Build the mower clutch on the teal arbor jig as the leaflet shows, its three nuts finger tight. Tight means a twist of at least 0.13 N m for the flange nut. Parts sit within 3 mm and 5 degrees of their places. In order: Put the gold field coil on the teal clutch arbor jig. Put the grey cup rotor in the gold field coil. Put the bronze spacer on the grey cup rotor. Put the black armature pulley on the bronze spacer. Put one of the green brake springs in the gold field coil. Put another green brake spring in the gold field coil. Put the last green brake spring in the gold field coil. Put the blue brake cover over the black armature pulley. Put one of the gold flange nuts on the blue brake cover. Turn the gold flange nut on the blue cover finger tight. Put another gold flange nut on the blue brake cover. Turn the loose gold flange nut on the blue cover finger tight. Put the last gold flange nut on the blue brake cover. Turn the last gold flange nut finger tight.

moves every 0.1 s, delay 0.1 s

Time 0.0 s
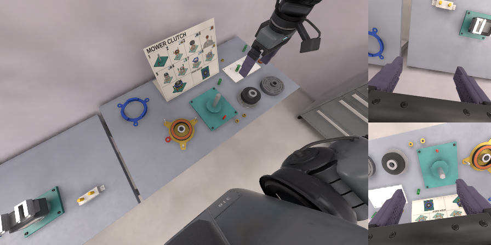C568 R562582332500600500417500444094e616504280 L370570261500600500417500444094e438501224 E466569

hold
R500499500 L500499500
R500495500e500495500 L500495500e500495500
R500489500e500489500 L500490500e500489500
R500485501e500484501 L500485500e500484501
R500481500e500481501 L500481500e500481501
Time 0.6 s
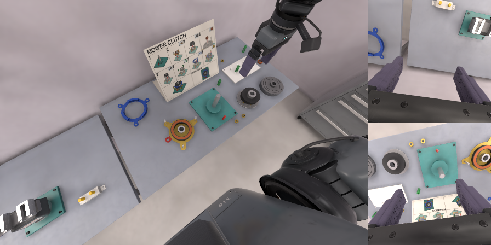C568 R562582332500600500417500444094e616503280 L370570261500600500417500444094e438500224 E466569

R500477500e500478499 L500477500e499478499
R500474500e498477498 L500474500e498477496
R500476500e499478499 L500476500e498479498
R499478500e499479499 L500478500e499479499
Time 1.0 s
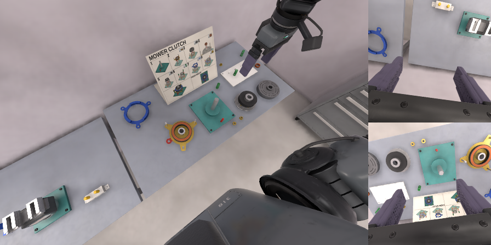C568 R562580332500600500417500444094e616502279 L370568261500600500417500444094e438500223 E466569

R500480500e500480500 L500480500e500480500
R500481500e500480500 L500480500e500480500
R500480500e500480500 L500480500e500480500
R500480500e500480500 L500480500e500480500
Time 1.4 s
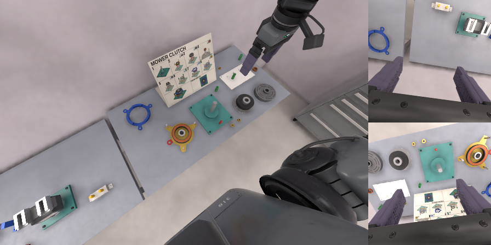C568 R562580332500600500417500444094e616502279 L370568261500600500417500444094e438499223 E466569

R500481500e501481501 L500481500e500481501
R500480500e500480500 L500480500e500480501
R500479500e500479499 L500479500e500479500
R500480500e500480500 L500480500e500479500
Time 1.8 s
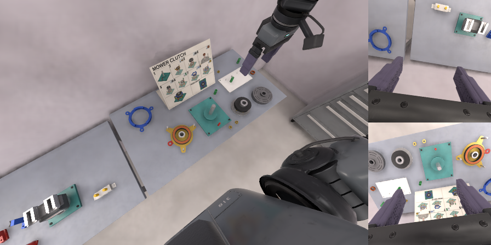C568 R562580332500600500417500444094e616502279 L370568261500600500417500444094e438499223 E466569

R500481500e500480500 L500481500e500480500
R500480500e500480500 L500480501e500480500
R500480500e500480500 L500480500e500480500
R500481500e501481500 L500481500e500480501
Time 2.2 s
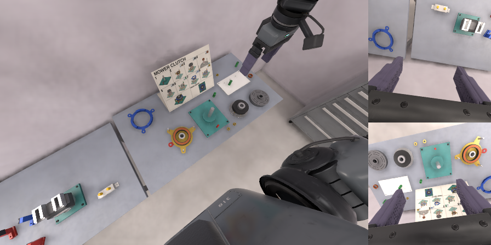C568 R562580332500600500417500444094e616502279 L370568262500600500417500444094e438499223 E466569

R500481500e500480500 L500481500e500480501
R500479500e500479500 L500479500e500480500
R500479500e500480500 L500479500e500480500
R500480500e500480500 L500480500e500480500
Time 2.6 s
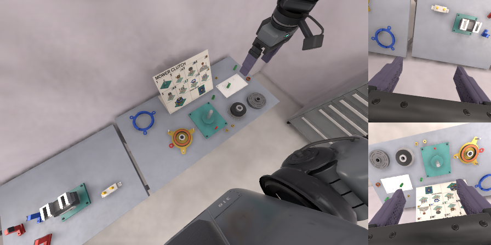C568 R562580332500600500417500444094e616502279 L370568261500600500417500444094e438500223 E466569

R500483500e501481501 L500483500e501481501
R500486500e502483502 L500486500e502482504
R500491500e502488502 L500491500e502487503
hold
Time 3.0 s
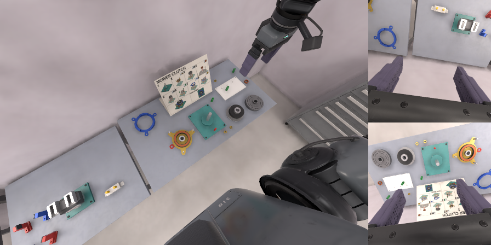C568 R562582332500600500417500444094e616504280 L370570261500600500417500444094e438501224 E466569

hold
hold
hold
R500499500
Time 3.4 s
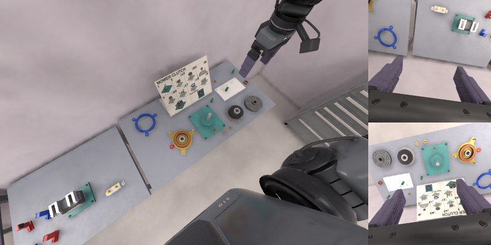C568 R562582332500600500417500444094e616504280 L370570261500600500417500444094e438501224 E466569

hold
B501495500
B502487500
B503477500
B505467500
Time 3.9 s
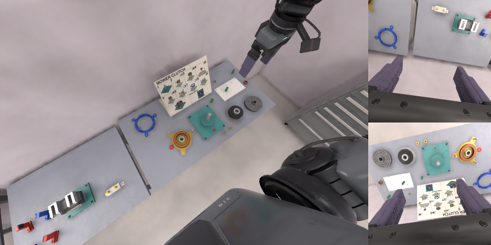C568 R562582332500600500417500444094e616504280 L370570261500600500417500444094e438501224 E466569

B506458500
B507450500
B508444500
B509439500
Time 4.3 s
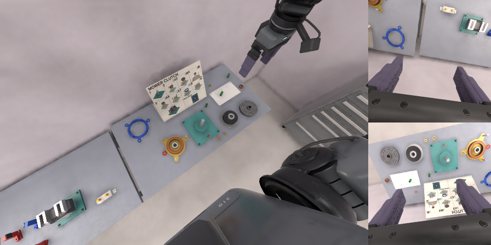C569 R562582332500600500417500444094e619504282 L370570261500600500417500444094e441501226 E466569

B510436500
B510435500
B510435500
B509436501
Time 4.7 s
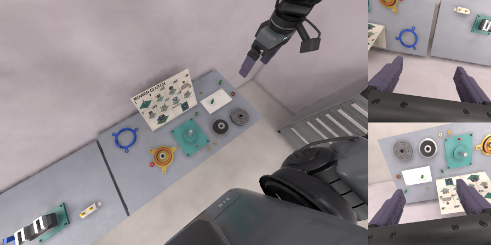C568 R562582332500600500417500444094e619504282 L370570261500600500417500444094e441501226 E466569

B509438501
B508443500
B508449500
B507456500
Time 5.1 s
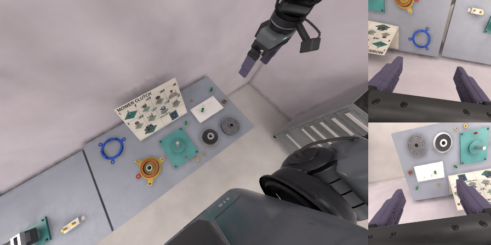C568 R562582332500600500417500444094e616504280 L370570262500600500417500444094e438501224 E466569

B505464500
B504473500
B502483500
hold
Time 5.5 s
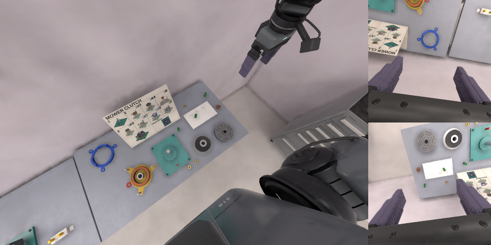C568 R562582332500600500417500444094e616504280 L370570261500600500417500444094e438501224 E466569

hold
hold
hold
hold
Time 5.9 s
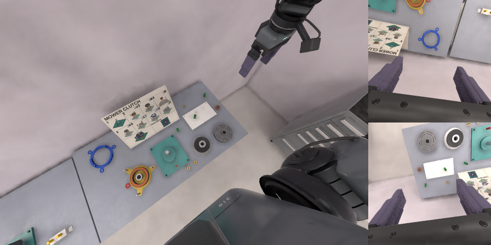C568 R562582332500600500417500444094e616504280 L370570261500600500417500444094e438501224 E466569

hold
E501500
E516499
E545498
E577496
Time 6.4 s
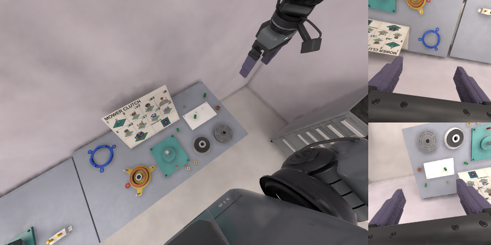C568 R565582330500600500415500447094e618504276 L371570266500600500415500447094e438501226 E468569

E600495
E605494
E590495
E558497
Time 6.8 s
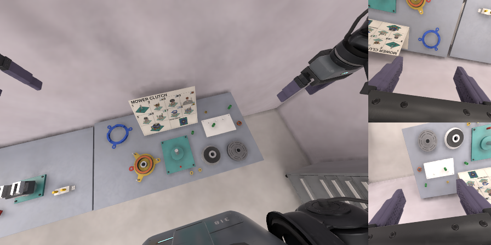C567 R598582296500600500401500486094e624504225 L394570315500600500401500485094e440501251 E491567

hold
hold
hold
hold
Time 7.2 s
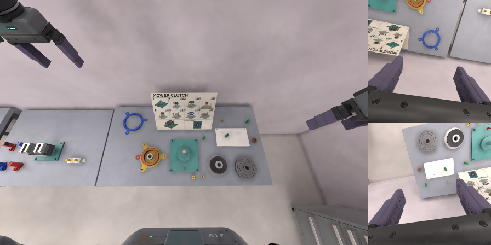C567 R606582281500600500400500500094e622505207 L407570329500600500400500500094e443502260 E500567

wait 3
L500501500
L500503498499499501500
L500505496497498501500
L500508494495498501500
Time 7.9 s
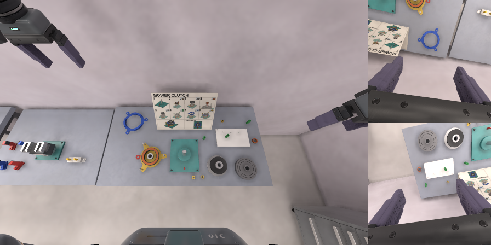C567 R606582281500600500400500500094e622505207 L408572329499600498400499499094e443502260 E500567

L500511492494497502500
L500514489492496504500
L500516486490496505500
L500518485489495505500
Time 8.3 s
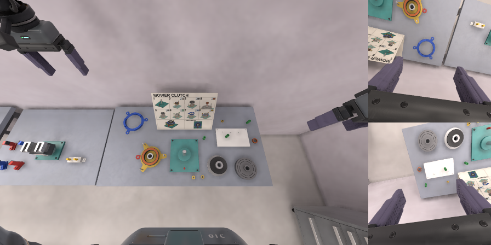C567 R606582281500600500400500500094e622505207 L407577324494599486400493494094e445505263 E500567

L499520483488493506500
L497521480487492507500e509515513
L496521478486492509500e510517514
L496521477486491511500e510517513
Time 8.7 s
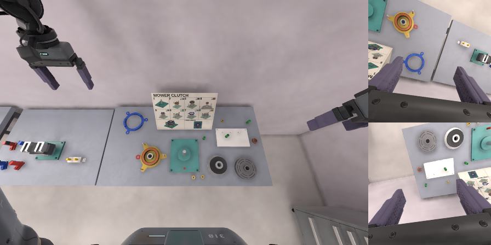C567 R606583281500600500400500500094e622505207 L406587315486593466403480485094e449511268 E500567

L494520476486490512500e510518512
L491519476486489514500e509520513
L489518475486488517500e509522514
L487517475487487519500e509523514
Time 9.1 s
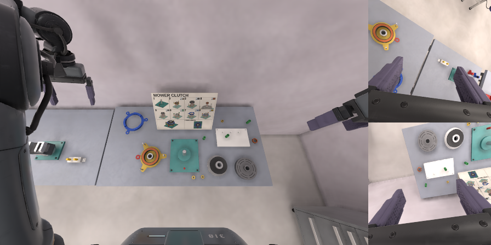C567 R606582281500600500400500500094e621504207 L403595304475579444414456476094e454519274 E500567

L484515476489485522500e508524514
L481513478491484525500e507526513
L478511478492483527500e506528513
L475509479495483530500e505530512
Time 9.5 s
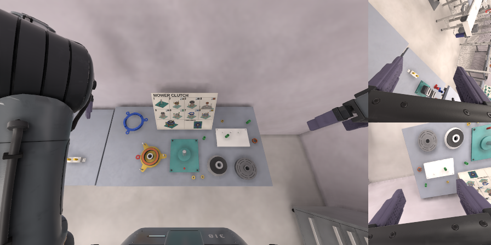C567 R606582281500600500400500500094e622505207 L394601294466558426443425466094e456531280 E500567

L472507481498482534500e505532512
L470504482499482538500e504533512
L468501482501484541500e504536509
L468498483503486544500e504539507
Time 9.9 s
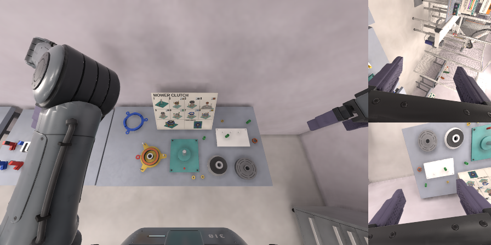C567 R606582281500600500400500500094e622504207 L381603286461536415503409460094e458545285 E500567

L468494485505487547500
L469490487505490549500
L472486488505493551500
L476483491506496553500
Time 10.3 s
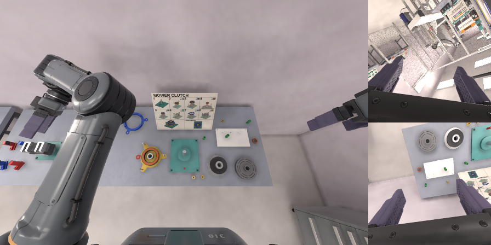C567 R606582281500600500400500500094e622505207 L368599279458512410570441460094e459562287 E500567

L479480494507500554500
L483478498507504555500e503546496
L489476502507508556500e502546493
L494475506508512557500
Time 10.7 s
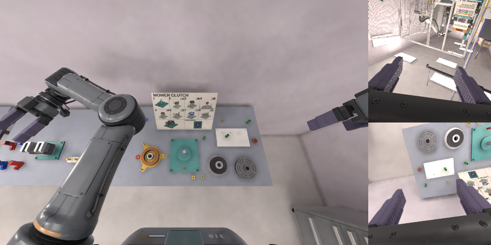C567 R606582281500600500400500500094e622505207 L360589278456485412587517454094e460580285 E500567

L499475511509516557500
L503473515509521556500
L506469521509526556500
L508464526509531552500
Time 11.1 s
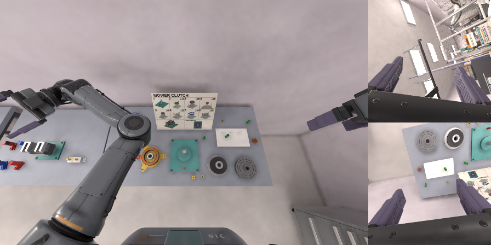C567 R606583281500600500400500500094e622505207 L361577284455458421526579444094e461599279 E500567

L508457530508533545500
L508449534506532537500e489527488
L509441538502531529500e483522491
L512435540498530524500
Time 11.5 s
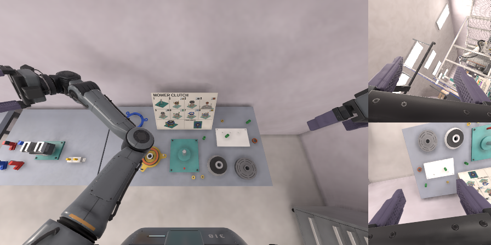C567 R606582281500600500400500500094e621504207 L365555299451438439454578458094e457611274 E500567

L519433541495528522500
L528433543493527522500e475513496
L537433542490526525500e466514494
L545438538487524530500e456516491
